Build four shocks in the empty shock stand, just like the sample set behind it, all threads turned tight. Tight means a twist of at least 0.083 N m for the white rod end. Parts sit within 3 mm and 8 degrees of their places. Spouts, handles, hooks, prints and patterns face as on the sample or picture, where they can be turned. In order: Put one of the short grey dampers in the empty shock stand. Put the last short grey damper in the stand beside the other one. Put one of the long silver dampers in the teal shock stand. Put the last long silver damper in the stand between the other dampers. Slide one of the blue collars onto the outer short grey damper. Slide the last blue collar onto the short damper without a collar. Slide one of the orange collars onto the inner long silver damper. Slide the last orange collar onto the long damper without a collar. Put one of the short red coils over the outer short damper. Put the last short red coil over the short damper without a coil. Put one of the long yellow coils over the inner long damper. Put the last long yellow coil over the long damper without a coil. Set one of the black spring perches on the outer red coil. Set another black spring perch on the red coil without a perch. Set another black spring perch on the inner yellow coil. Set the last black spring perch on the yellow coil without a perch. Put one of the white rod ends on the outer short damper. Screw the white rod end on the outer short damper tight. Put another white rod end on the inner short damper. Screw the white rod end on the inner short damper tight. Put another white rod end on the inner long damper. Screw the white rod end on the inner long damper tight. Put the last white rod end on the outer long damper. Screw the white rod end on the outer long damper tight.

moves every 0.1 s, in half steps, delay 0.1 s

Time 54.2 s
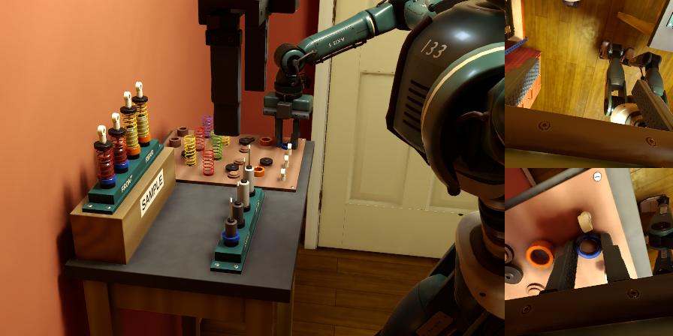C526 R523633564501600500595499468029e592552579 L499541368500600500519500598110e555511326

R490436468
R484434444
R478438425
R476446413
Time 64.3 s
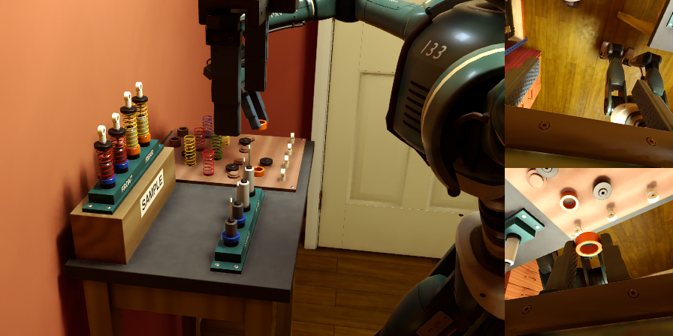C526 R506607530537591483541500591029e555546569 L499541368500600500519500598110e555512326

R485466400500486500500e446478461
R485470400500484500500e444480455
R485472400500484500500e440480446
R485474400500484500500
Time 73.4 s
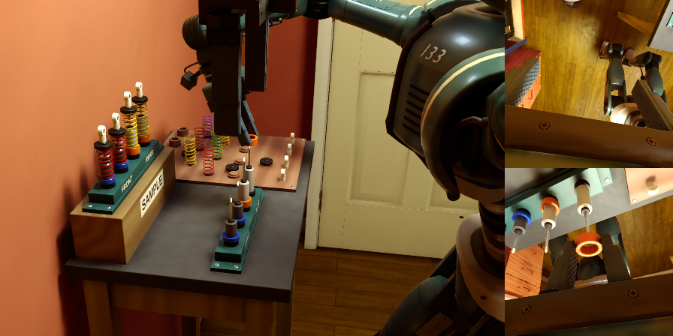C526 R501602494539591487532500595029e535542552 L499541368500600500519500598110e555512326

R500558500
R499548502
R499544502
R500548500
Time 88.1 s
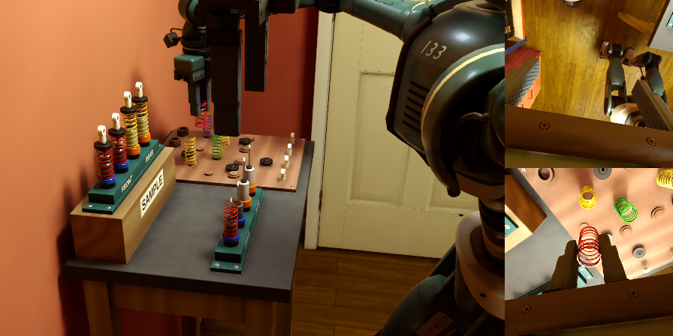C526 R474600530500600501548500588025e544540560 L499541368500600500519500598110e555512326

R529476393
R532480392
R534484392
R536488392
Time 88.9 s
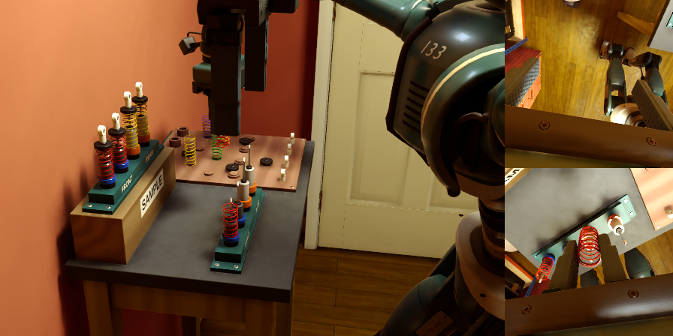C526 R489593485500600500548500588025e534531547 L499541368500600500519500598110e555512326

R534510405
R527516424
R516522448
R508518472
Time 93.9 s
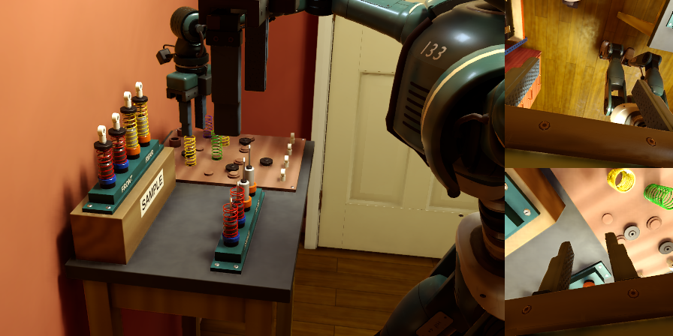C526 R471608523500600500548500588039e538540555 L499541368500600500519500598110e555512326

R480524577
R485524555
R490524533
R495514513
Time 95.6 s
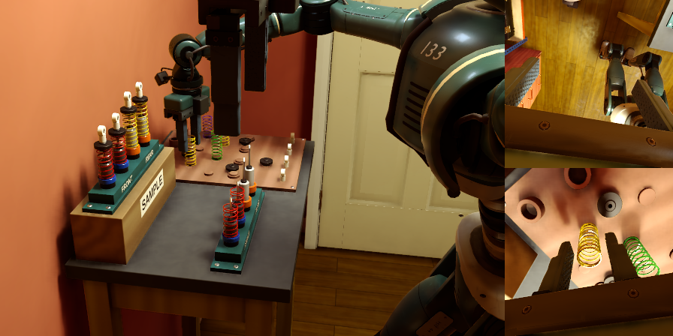C526 R466624538500600500548500588039e538551556 L499541368500600500519500598110e555512326

hold
R500500500501500498484
hold
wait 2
R500500500500500500496
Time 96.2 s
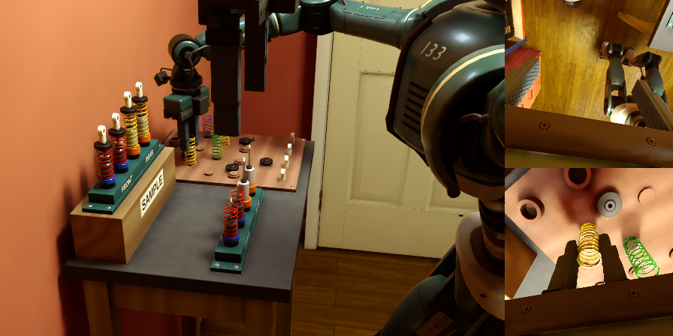C526 R466624538501600500548500588025e537551556 L499541368500600500519500598110e555512326

hold
R500490500
R500472500
R506450489
R514434473e512460506
R524430454e514458507
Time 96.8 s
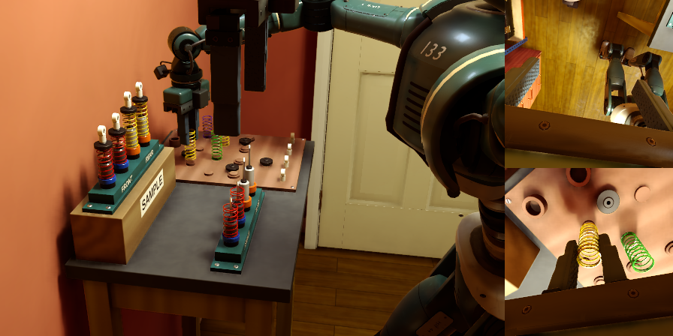C526 R467619538501600500548500588025e538548557 L499541368500600500519500598110e555512326

R533432436e515458506
R539440426e512462502
R544446421
R544450417
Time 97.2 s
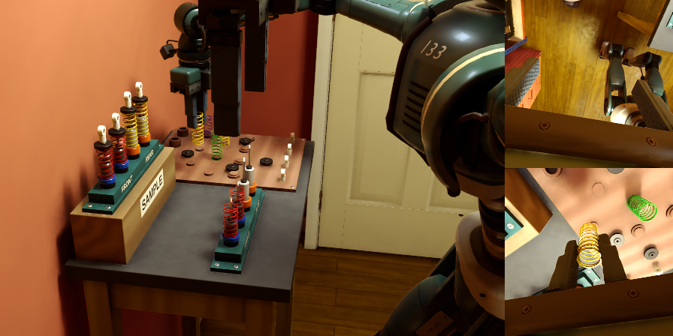C526 R473605526500600501548499588025e541539558 L499541368500600500519500598110e555512326

R545454415
R544458412
R546462411
R546464409
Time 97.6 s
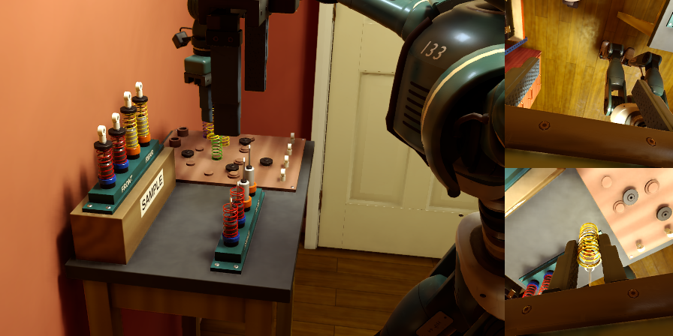C526 R483595508500600500548499588025e541533556 L499541368500600500519500598110e555512326

R546468411e484468469
R545474413500500500500
R543484419
R533496434
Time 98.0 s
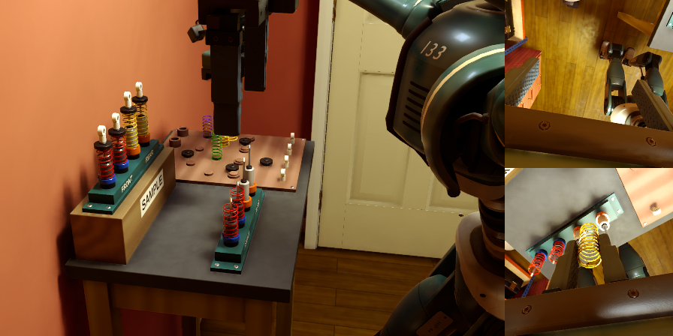C526 R493588490500600501548499588025e538527550 L499541368500600500519500598110e555512326

R521508457
R511512479
R504508493
hold
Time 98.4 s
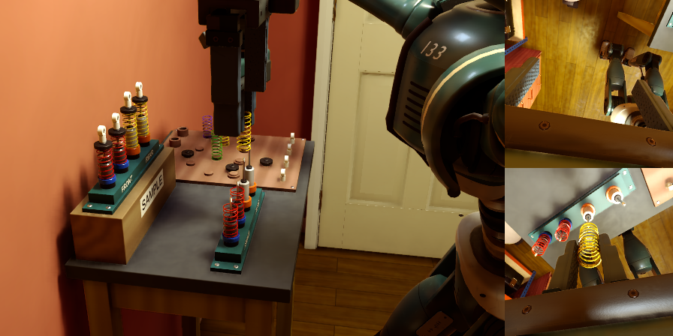C526 R498589480501600500548499588025e534526545 L499541368500600500519500598110e555512326

R500502500
hold
hold
hold
R500516500
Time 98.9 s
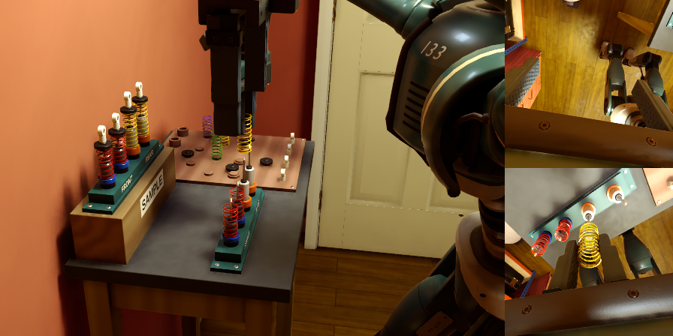C526 R498589479501600500548499588025e534526545 L499541368500600500519500598110e555512326

R499534502
R499552502
R497560501
R499556502e490520497
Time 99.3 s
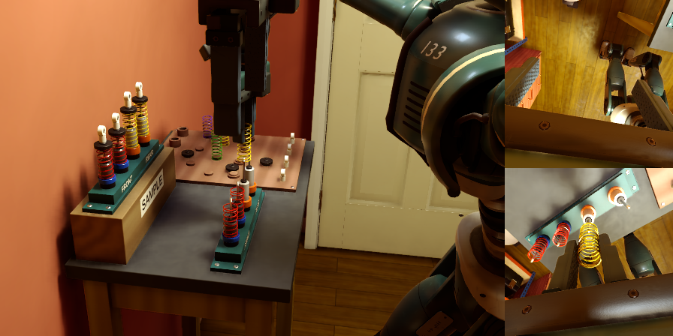C526 R498596480501600500548499588025e533529545 L499541368500600500519500598110e555512326

R499548502
R500540500
R500538500
R500536500
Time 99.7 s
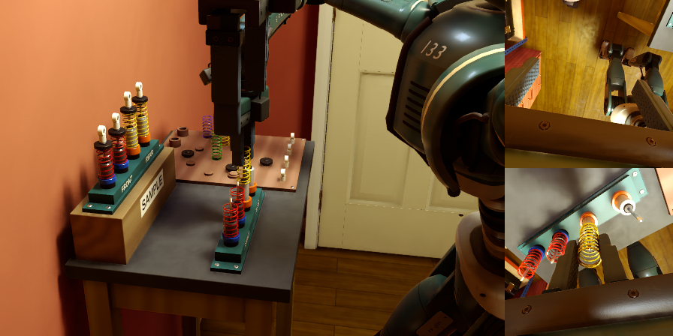C526 R498606480501600500548500588025e531534545 L499541368500600500519500598110e555512326

R500534500
R500528500
R500520500
R500510500
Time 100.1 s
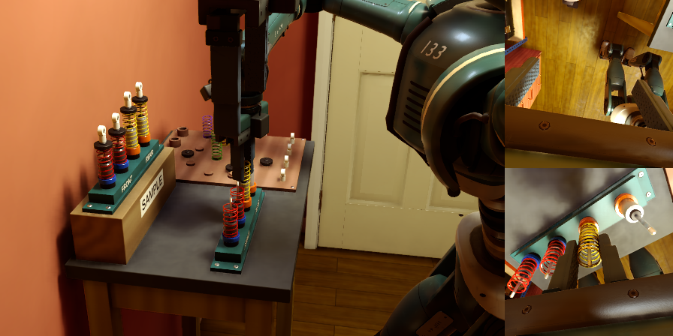C526 R498613480501600500548500588025e530537545 L499541368500600500519500598110e555512326

hold
hold
R500504500500500500514
hold
hold
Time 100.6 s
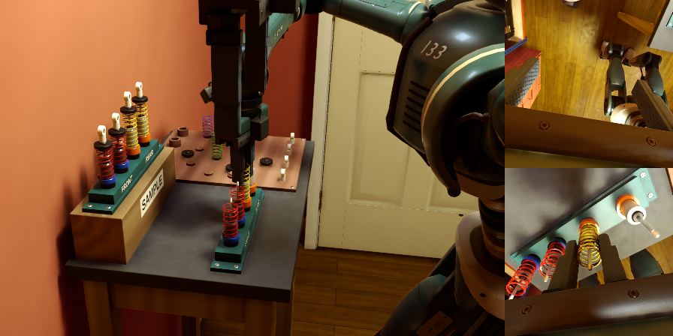C526 R498614480501600500548500588025e530537544 L499541368500600500519500598110e555512326

hold
R500496500
R499482502
R495464504
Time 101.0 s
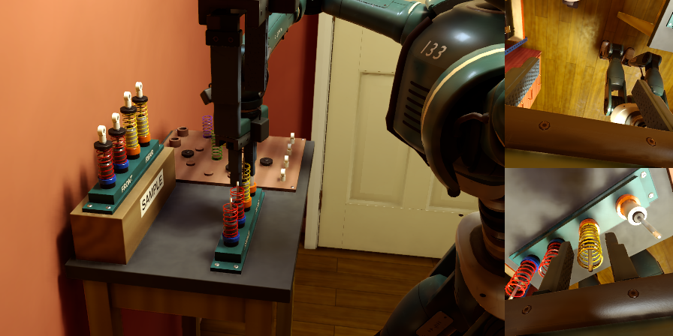C526 R498614479501600500548500588039e530538544 L499541368500600500519500598110e555512326

R482448513
R468442526
R460450551e521482520
R460464576e529488531
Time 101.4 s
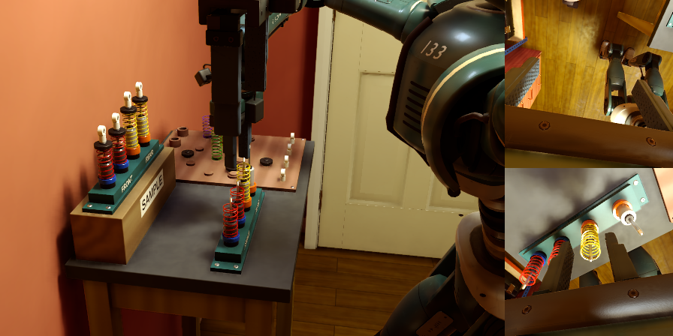C526 R494605482500600500548500588039e532534546 L499541368500600500519500598110e555512326

R467480593e535498541
R476490602
R484498604
R490504605
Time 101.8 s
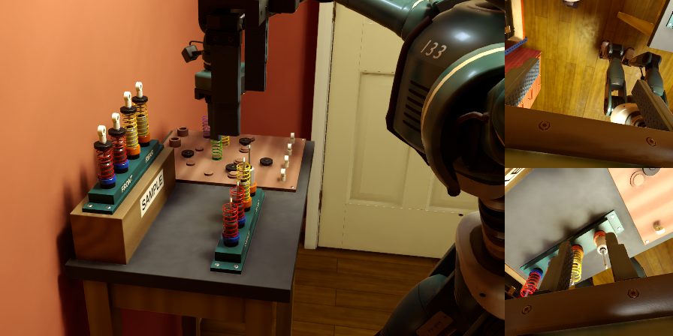C526 R487600500500600500548500588039e539533554 L499541368500600500519500598110e555512326

R494508603
R495510604
R495512604e541510530
R497516605
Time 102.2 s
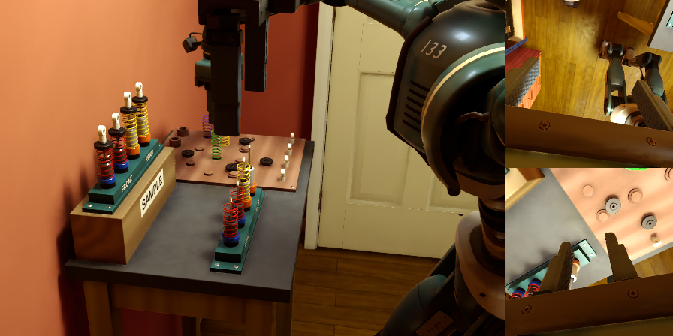C526 R485601522500600500548500588039e548537563 L499541368500600500519500598110e555512326

R498518603
R501522602
R501526602
R500528599500502500500
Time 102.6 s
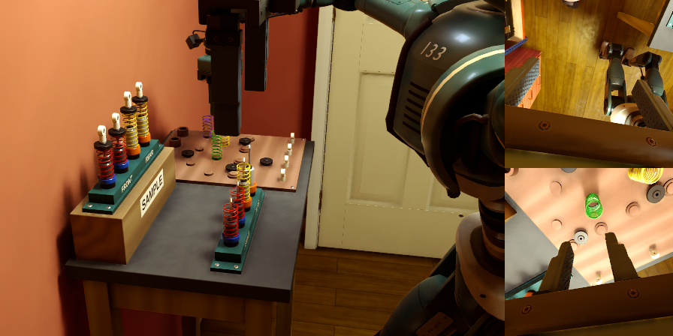C526 R484604544500600500548500588039e555540568 L499541368500600500519500598110e555512326

R500528590
R499528579500500500500e506512505
R500526556e505506503
R498522533
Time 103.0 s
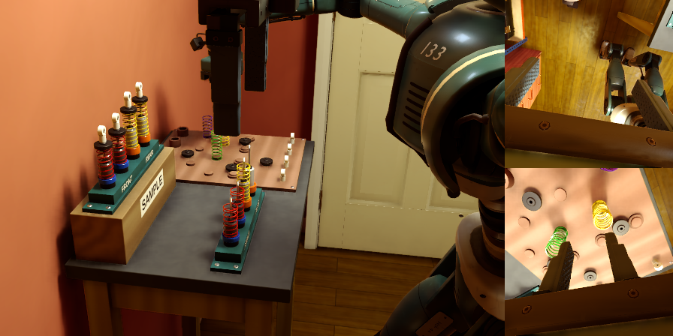C526 R484610563500600500548500588039e558544571 L499541368500600500519500598110e555512326

R499514515
hold
R500500500
hold
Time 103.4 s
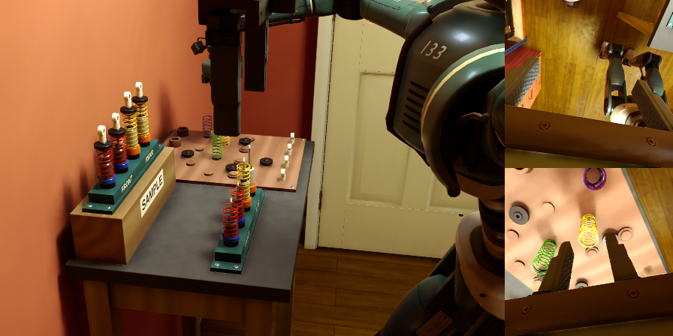C526 R484614568500600500548500588039e558545571 L499541368500600500519500598110e555512326

R500502500
R500514500
R501528498
R501538498
R498540499
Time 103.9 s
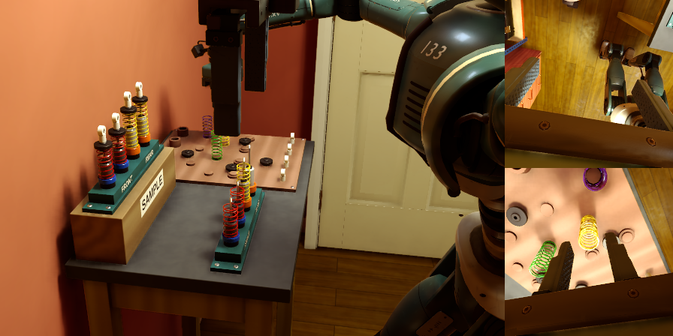C526 R484616568500600500548500588039e558546571 L499541368500600500519500598110e555512326

R500534500
R500524500
R500512500
R500504500
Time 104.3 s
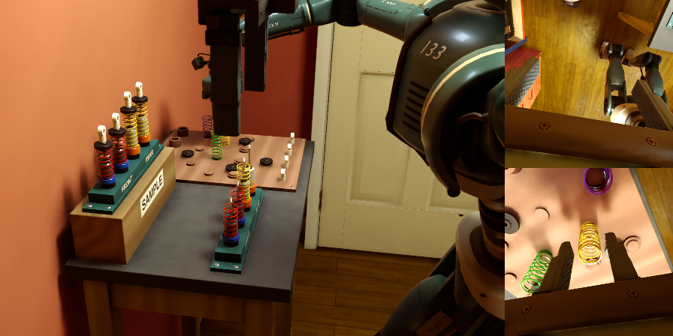C526 R484623567500600500548500588039e557549570 L499541368500600500519500598110e555512326

hold
hold
R500500500500500500484
hold
hold
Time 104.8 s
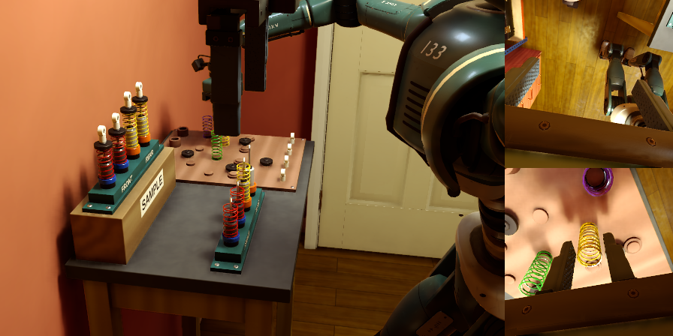C526 R484624567500600500548500588030e557549570 L499541368500600500519500598110e555512326

hold
R500488500500500500496
R500468500
R503446486
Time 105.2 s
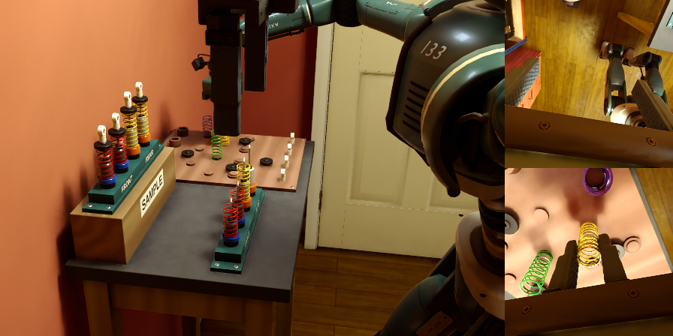C526 R484622567500600500548500588025e557549570 L499541368500600500519500598110e555512326

R510430464
R515426440
R521430421e517466502
R525440409e510466498
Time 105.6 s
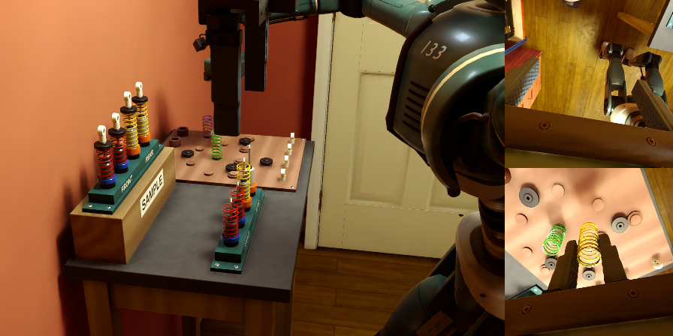C526 R486608559500600501548500588025e560544571 L499541368500600500519500598110e555512326

R524446402
R522452398
R523456397
R523460395
